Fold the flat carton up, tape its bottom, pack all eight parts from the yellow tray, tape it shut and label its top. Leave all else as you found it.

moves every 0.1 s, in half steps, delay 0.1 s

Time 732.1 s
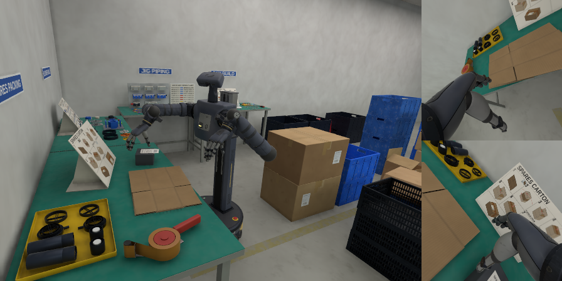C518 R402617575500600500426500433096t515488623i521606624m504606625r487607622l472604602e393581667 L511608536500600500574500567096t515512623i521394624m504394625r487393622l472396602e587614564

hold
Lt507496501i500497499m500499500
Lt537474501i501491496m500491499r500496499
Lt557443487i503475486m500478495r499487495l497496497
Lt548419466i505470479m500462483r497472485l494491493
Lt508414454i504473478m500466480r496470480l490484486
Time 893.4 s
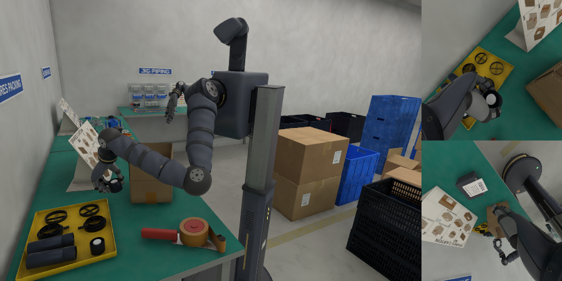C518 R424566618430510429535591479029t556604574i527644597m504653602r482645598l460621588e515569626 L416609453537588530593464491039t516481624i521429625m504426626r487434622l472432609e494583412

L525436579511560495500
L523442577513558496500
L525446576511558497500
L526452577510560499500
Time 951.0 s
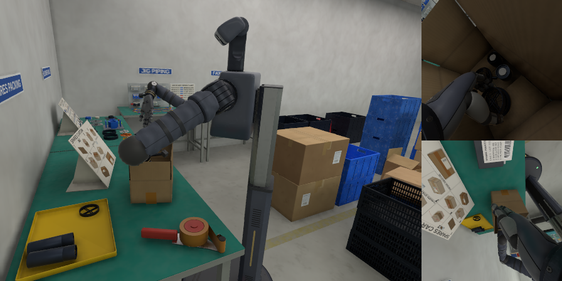C518 R397566579454510412539591490029t556604574i527644597m504653602r482645598l460621588e482569614 L433641508501598479498479402073t514497624i522411626m504406626r487409622l472412609e445565421

Lt501510500i500491500m500492500
Lt501506500m500497500r500496500l500494498
Lt500499500m500503499l500498499
Lt500498500i499500500l500498499
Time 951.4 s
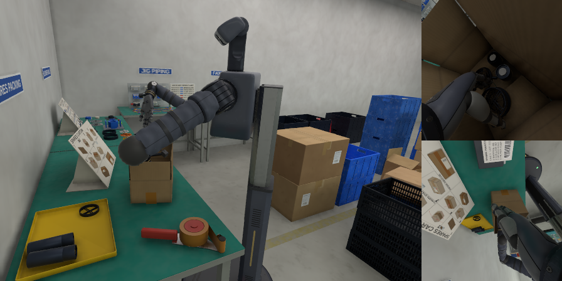C518 R397566579454510412539591490029t556604574i527644597m504653602r482645598l460621588e482569613 L433641508501598479498479402094t515508624i522401626m504397626r487400622l472402606e445565421

Lm500502500
L500494500
L500470500
L500440500
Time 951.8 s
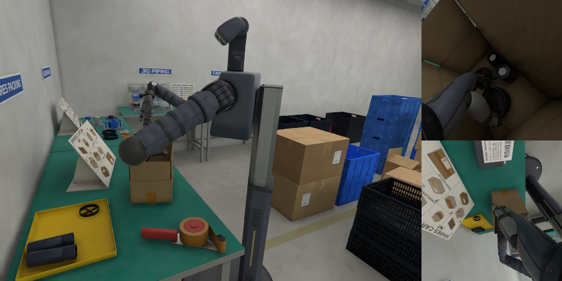C518 R397566579454510412539591490029t556604574i527644597m504653602r482645598l460621588e482569613 L433641508501598479498479402090t515506624i521401626m504400625r487400622l473402606e445565421

L500410500e486458485
L500390500e483448485
L500382500
L499380499
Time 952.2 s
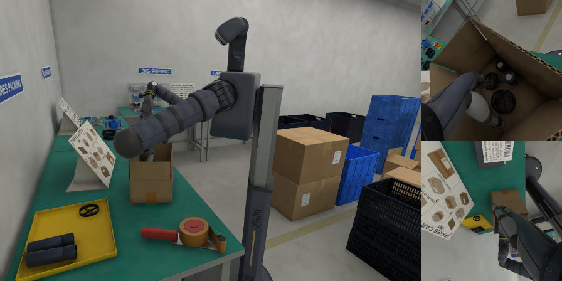C518 R397566579454510412539591490029t556604574i527644597m504653602r482645598l460621588e482569614 L433622509501598479498479402090t515506624i521401626m504401625r487400622l473402606e443556418

L490382493501498499500
L478394482503494500500
L456428465508478503500
L436464450517460506500
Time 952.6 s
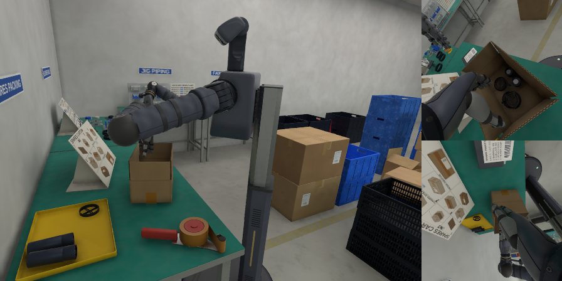C518 R397566579454510412539591490029t556604574i527644597m504653602r482645598l460621588e482569613 L431597507501598481501481402090t515506624i521401626m504401625r487400622l473402606e441546414

L428496441518448508500
L428516441518442508500
L432532449518438505500
L435544454516438502500
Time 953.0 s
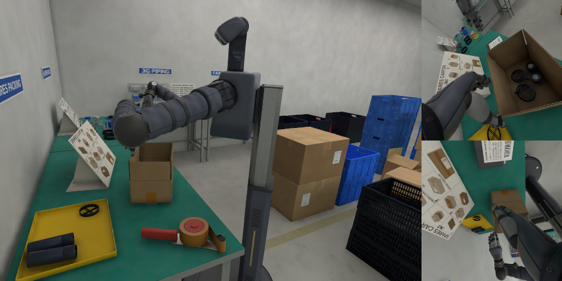C518 R398566579454510412539591490029t556604574i527644597m504653602r482645598l460621588e482569613 L416594495501600494537494407090t515506624i521401626m504401625r487400622l473402606e452543401

L436554456511438500500e522510485
L439562456508438500500e511514495
L439570456506438500500
L439576459504438499500
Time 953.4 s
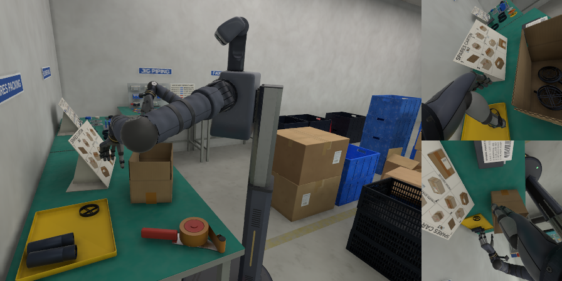C518 R397566579454510412539591490029t556604574i527644597m504653602r482645598l460621588e482569614 L402605485501600504576502435090t515506624i521401626m504401625r487400622l473402606e457545397

L436582459501436499500
L436588459496438498500
L435592457490440498500
L439586459489446500500
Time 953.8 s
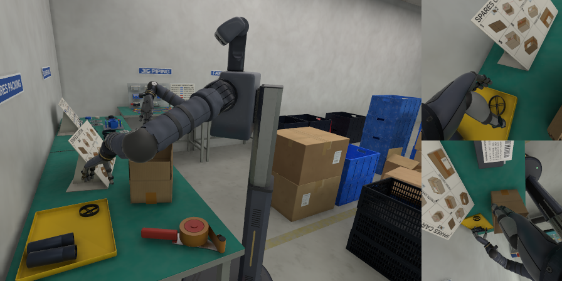C518 R398566579454510412539591490029t556604574i527644597m504653602r482645598l460621588e482569614 L389620477500600506596502472090t515506624i521401626m504401625r487400622l473402606e455555402

L464552476492468500500
L489518494
hold
L504500502
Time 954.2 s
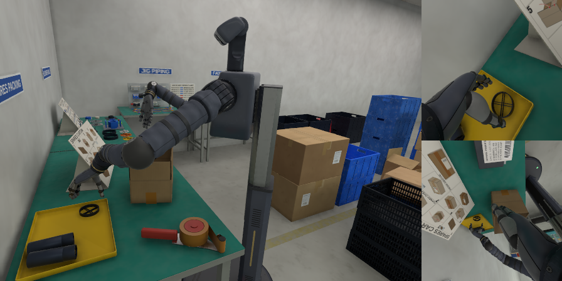C518 R397566579454510412539591490029t556604574i527644597m504653602r482645598l460621588e482569614 L379635469500600500600500503090t515506624i521401626m504401625r487400622l473402606e452562409

L503504500t500502500i500497500m500498500r500498500l499497498
L497526497
L495546494500498500500e498512513
L496552493
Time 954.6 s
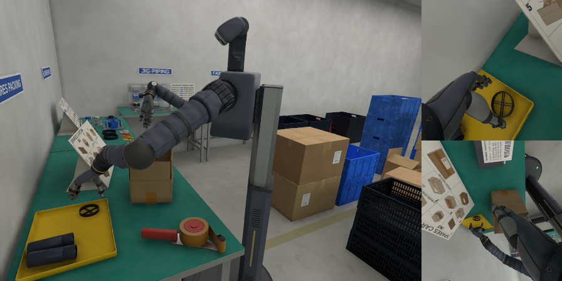C518 R398566579454510412539591490029t556604574i527644597m504653602r482645598l460621588e482569614 L379637469500600500600500503094t515508624i521398625m504399625r487398622l472402606e453564410

L497546494
L500544497
L499538499
L500522500
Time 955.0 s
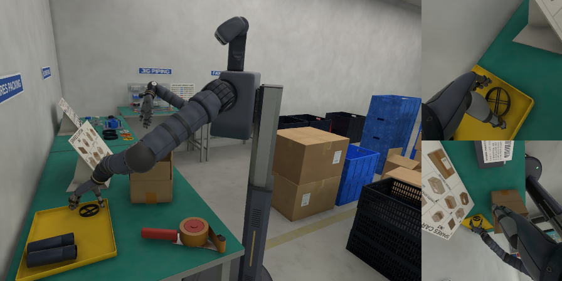C518 R397566579454510412539591490029t556604574i527644597m504653602r482645598l460621588e482569613 L378648468500600500600500504094t515508624i521398626m504399625r487398622l472402606e453567413

hold
hold
hold
Lt500495500i500504500m500505500r500503499l500506503
hold
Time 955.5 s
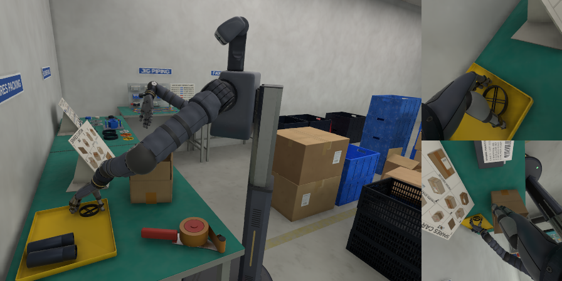C518 R398566579454510412539591490029t556604574i527644597m504653602r482645598l460621588e482569613 L378651468500600500600500504094t515508624i521398626m504399625r487398622l472402606e453569414

Lt500496500i500504500m500505500r500504500l500505502
Lt500496500i500503500m500505500r500506500l500505501
Lt500495500i500504500m500505500l500505501
Lm500505500r500505500l500503500
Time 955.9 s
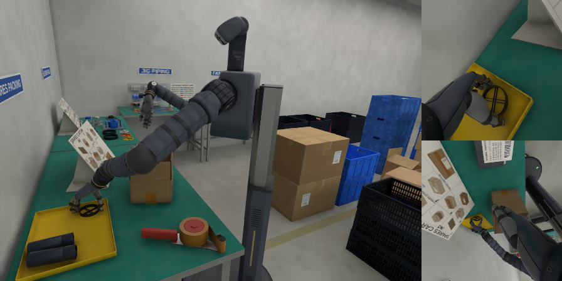C518 R397566579454510412539591490029t556604574i527644597m504653602r482645598l460621588e482569613 L378651468500600500600500504083t515502624i521404626m504405625r487403622l473412609e453569414

Lt500496500i500503500m500505500r500505500l499499499
Lt500496500i500503500m500505500r500505500l499497498
Lt500501500i500503500m500499500r500505500l499496498
Lt500501500i500503500m500499500r500505500l499496498
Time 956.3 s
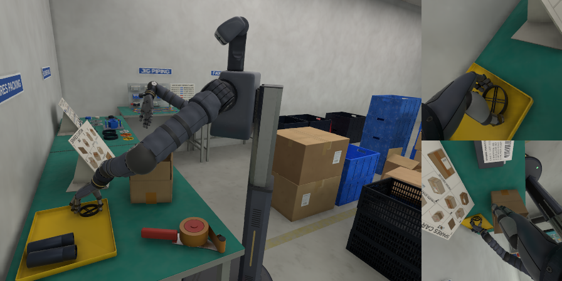C518 R397566579454510412539591490029t556604574i527644597m504653602r482645598l460621588e482569613 L378651468500600500600500504074t515498624i521408626m504410625r487410621l474418611e453569414

Li500503500r500505500l499492498
Li500504500r500505500
Lt500490501i500503500m500502500r500499500
Lt501472499i500510500m500507499l500499500
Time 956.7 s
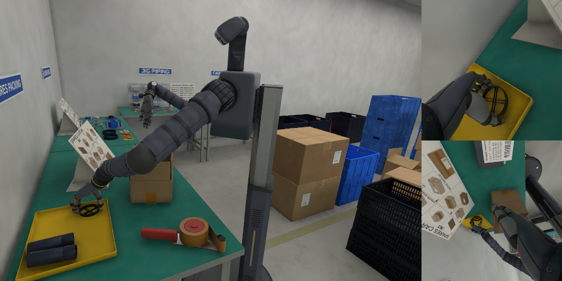C518 R397566579454510412539591490029t556604574i527644597m504653602r482645598l460621588e482569613 L378651468500600500600500504075t515500624i521411626m504409625r487416621l473412610e453569414

Lt502456494i500519499m500512499
Lt503455491i499524498m501513498r500501500l500501500
L500482503i499526498m501515498r501509500l500501500
L500452506500502500500m501516498l500502500
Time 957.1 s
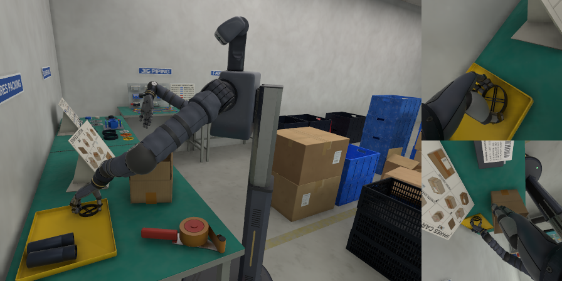C518 R397566579454510412539591490029t556604574i527644597m504653602r482645598l460621588e482569613 L378651468500600500600500504069t515494625i521410625m504409625r487414621l473411609e453569414

L504428521500512500500l500502501
L508422550500524500500l500502501
L512420568497536500500e479466498
L516416573497544500500t500456490r501508499l500499500e477464499
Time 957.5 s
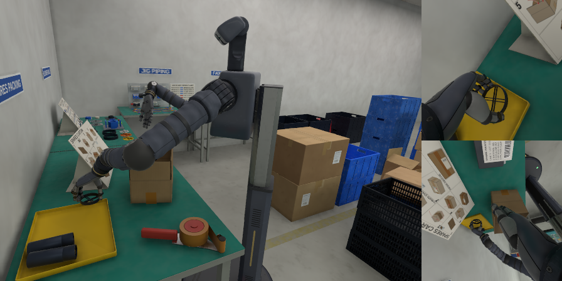C518 R398566579454510412539591490029t556604574i527644597m504653602r482645598l460621588e482569613 L379637474500600500600500494069t517494625i521411626m504410625r487416622l473413610e452564411

L523412569499546499500e480462497
L531412565499550499500e482460498
L536412562497552497500r501506499
L542414562497554497500
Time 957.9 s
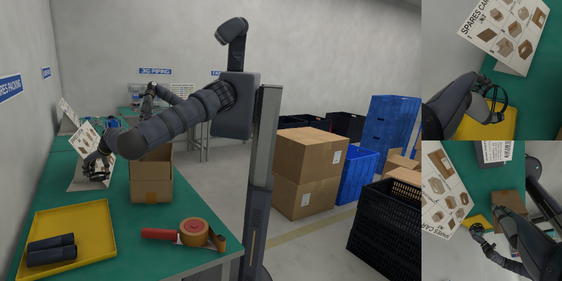C518 R397566579454510412539591490029t556604574i527644597m504653602r482645598l460621588e482569614 L383620487499600498594500465069t517494625i521411626m504410625r487416622l473413610e447555411

L549420561496558498500
L553426560496560498500
L556434560497560497500
L561444558497558497500
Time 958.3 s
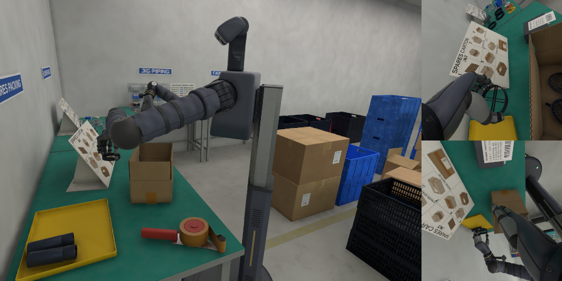C518 R397566579454510412539591490029t556604574i527644597m504653602r482645598l460621588e482569613 L395600502499600495566497425069t516494625i521411626m504410625r487416621l473413610e443548413

L566454558497558497500t500456490m501515498r501508500
L569466559496560496500
L572480559496560496500e472492546
L575492562496558496500e472498552
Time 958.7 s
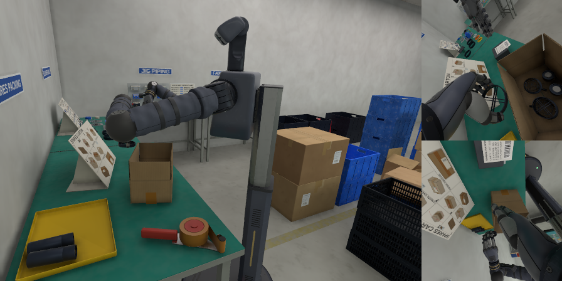C518 R398566579454510412539591490029t556604574i527644597m504653602r482645598l460621588e482569613 L409590515498600493525493403069t516494625i522411626m504410625r487416622l473413610e438545419

L579506563496558498500e473508561
L583518565497560497500e475516570
L565518549497546497500
L529510522499520499500
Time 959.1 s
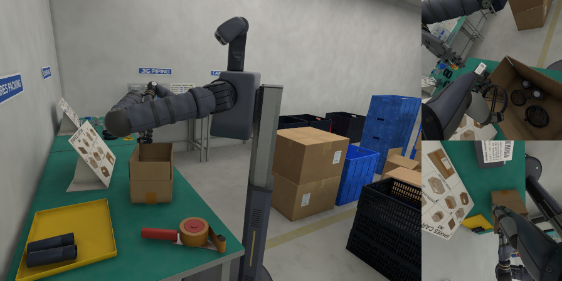C518 R397566579454510412539591490029t556604574i527644597m504653602r482645598l460621588e482569613 L426590529496599491479490403069t516494625i522411626m504410625r487416622l473413610e432546433

L506502503
hold
hold
hold
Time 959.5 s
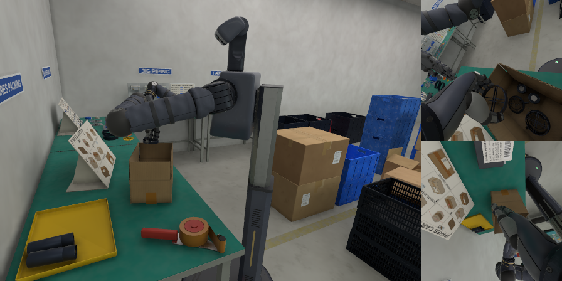C518 R397566579454510412539591490029t556604574i527644597m504653602r482645598l460621588e482569614 L430592532496599491470490405069t516494625i522411626m504410625r487416622l473413610e431547436

L500500503
hold
hold
L500500500
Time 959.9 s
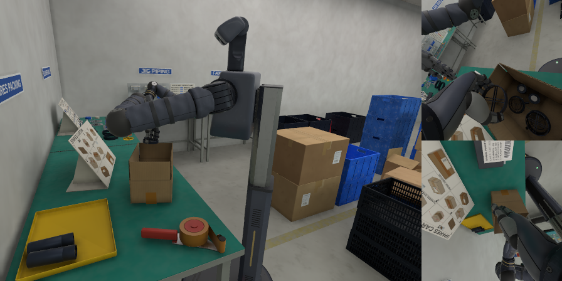C518 R397566579454510412539591490029t556604574i527644597m504653602r482645598l460621588e482569613 L430592532496599491471490405069t516494625i522411626m504410625r487416622l473413610e431547436

hold
hold
L501548499
L501594499
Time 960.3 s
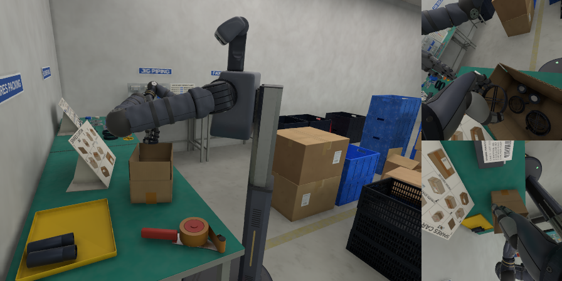C518 R397566579454510412539591490029t556604574i527644597m504653602r482645598l460621588e482569613 L430592532496599491471490405069t516494625i522411626m504410625r487416622l473413610e431547436

L500610497
L500608497
L501606499e515542508
L501604501
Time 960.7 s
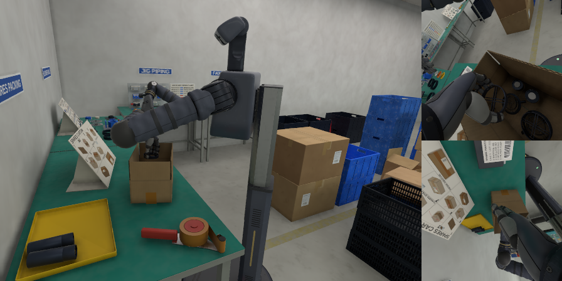C518 R397566579454510412539591490029t556604574i527644597m504653602r482645598l460621588e482569613 L430614532496599490471490405069t516494625i522411626m504410625r487416622l473413610e434558437

L501598501
L500588500
L499566499
L500546497
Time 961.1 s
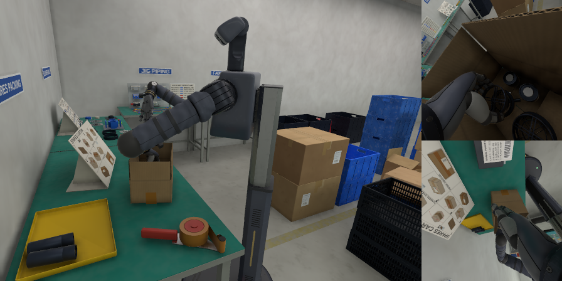C518 R397566579454510412539591490029t556604574i527644597m504653602r482645598l460621588e482569613 L430636532496599490471490405069t516494625i522411626m504410625r487416622l473413610e438567439

L501522499
hold
hold
hold
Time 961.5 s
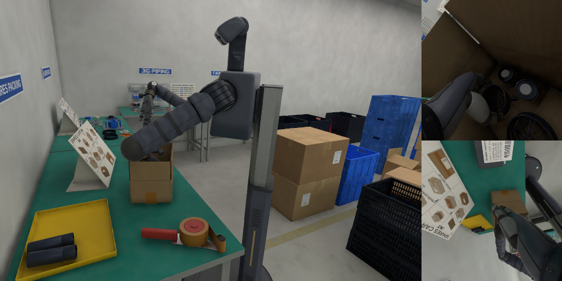C518 R397566579454510412539591490029t556604574i527644597m504653602r482645598l460621588e482569613 L430642532496599491471490405069t516494625i522411626m504410625r487416622l473413610e439570440

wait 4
Lt500477498i499513500m500507500r501504500
Lt499500500i500501500m500501500r500501500l500499500
Lt500501500i500498500m500498500r500498500
Lt500502500i500497500m500497500r500497500l500497499
Lt500502500i500496500m500496500r500496500l500496499
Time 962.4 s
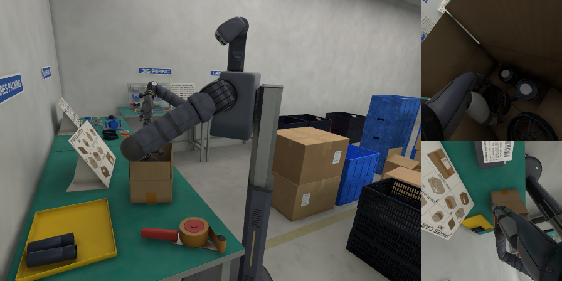C518 R397566579454510412539591490029t556604574i527644597m504653602r482645598l460621588e482569613 L430642532496599491471490405074t515498624i522409626m504409625r487414622l473412610e439570440

Lt500509499i500493500m500493500r500490500l500492497
Lt500509500i499493500m500492500r500488500l500492497
Lt500506500m500496500l500493497
Lt500501500
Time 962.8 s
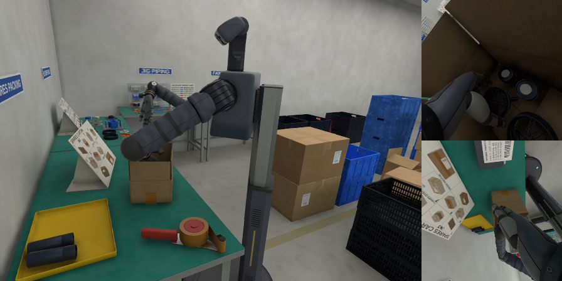C518 R397566579454510412539591490029t556604574i527644597m504653602r482645598l460621588e482569613 L430642532496599491471490405089t515505624i522402626m504401626r487405622l473405607e439570440

Lt500499500
L500484500r500499500
L500454500l500499500
L500422500
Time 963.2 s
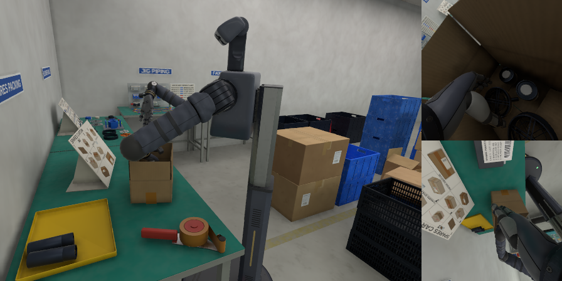C518 R397566579454510412539591490029t556604574i527644597m504653602r482645598l460621588e482569613 L430641532496599491471490405091t515506624i521401626m504400626r487401622l473401605e439569440

L500398500e478452485
L500384500e475444488
L499380499e478444491
L496382493
